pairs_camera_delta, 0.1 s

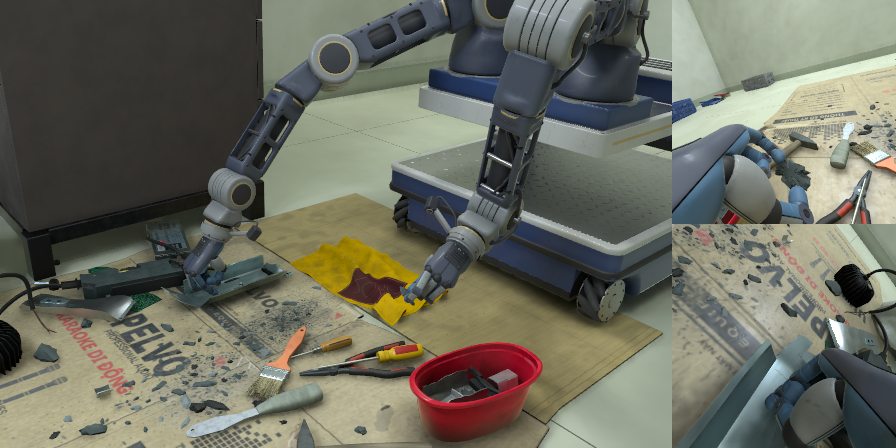R -251 140 1351, 17 87 47, -80 39 -45, 0, tips 18 37 68, 16 31 100, 5 37 63, -8 34 55. L 115 119 1082, -64 72 28, 22 -18 96, 20, tips 14 -16 91, 14 -60 92, 5 -38 52, -8 -36 46. Camera 697, 2 -91 -41

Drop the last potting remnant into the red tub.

R: position x=+2 y=+3 z=+2 rotation rx=+0.1 ry=+0.0 rz=-0.1 thumb thumb_x=+1 thumb_y=+1 thumb_z=+1 index index_x=-2 index_y=+7 index_z=+3 middle middle_x=+0 middle_y=+0 middle_z=+0 ring ring_x=+0 ring_y=+0 ring_z=+1 | L: position x=+33 y=+23 z=-31 rotation rx=-0.3 ry=-5.0 rz=+1.3 grip=-15 thumb thumb_x=+0 thumb_y=-9 thumb_z=-3 index index_x=+2 index_y=+11 index_z=-4 middle middle_x=+0 middle_y=+0 middle_z=+0 ring ring_x=+0 ring_y=+0 ring_z=+0
